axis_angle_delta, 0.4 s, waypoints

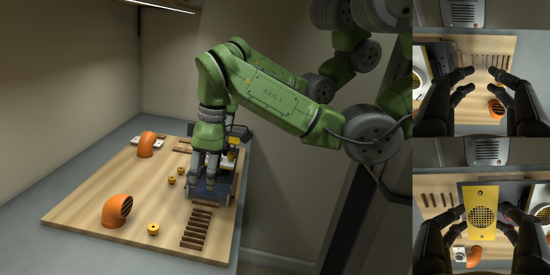R 352 -61 145, 2 -1 -100, 0 100 -1, 53, tips 18 -34 146, 18 34 146, -18 34 146, -18 -34 146. L 354 192 138, 0 0 -100, 0 100 0, 24, tips 19 20 147, 18 -20 147, -18 -20 146, -18 20 147. Base. Camera 277 735 473, 14 -91 -39, -98 -19 10

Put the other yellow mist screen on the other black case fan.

right position: 0.0 -0.1 -0.5; gripper: 3.8; thumb: 0.0 1.1 -0.2; index: 0.0 -1.7 -0.4; middle: 0.0 -1.7 -0.4; ring: 0.0 1.7 -0.4
left position: 0.0 0.0 0.0; thumb: 0.0 0.0 0.0; index: 0.0 0.0 0.0; middle: 0.0 0.0 0.0; ring: 0.0 0.0 0.0
base: 0.0 0.0 0.0
